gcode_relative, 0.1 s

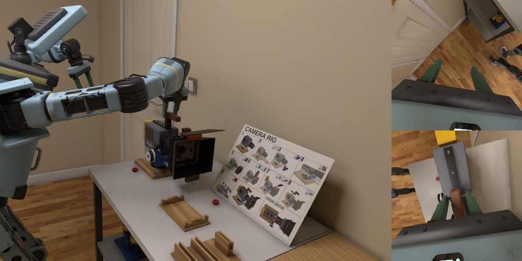R 591 -182 1138, 0 30 -95, 100 0 0, 41. L 387 332 1170, 33 -1 -94, -78 -57 -27, 70. Base. Camera -50 -1344 1474, 53 79 -29, 84 -54 6

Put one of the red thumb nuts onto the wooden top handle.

T1 G91 G1 X0.6 Y-13.4 Z16.6 A0.2 B-0.4 C-1.0 S40.5
